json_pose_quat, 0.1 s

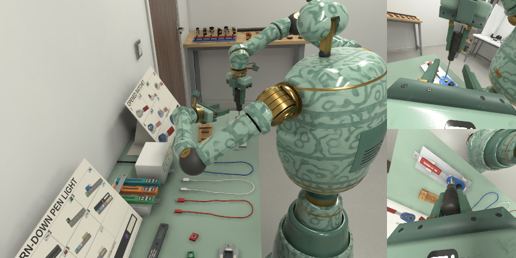R 426 49 187, 0 0 -100, -100 -5 0, 29. L 429 148 182, -1 -98 -17, -100 0 1, 56. Base. Camera -564 984 875, 71 -48 -52, -60 -80 -8
{"right": {"position": [0.426, 0.049, 0.187], "rotation": [0.001, -0.723, 0.691, 0.001], "gripper": 0.029}, "left": {"position": [0.429, 0.148, 0.182], "rotation": [0.457, 0.542, -0.541, 0.452], "gripper": 0.056}, "base": [0.000, 0.000, 0.000]}

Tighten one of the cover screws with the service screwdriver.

{"right": {"position": [0.426, 0.049, 0.184], "rotation": [-0.002, -0.719, 0.695, 0.004], "gripper": 0.000}}
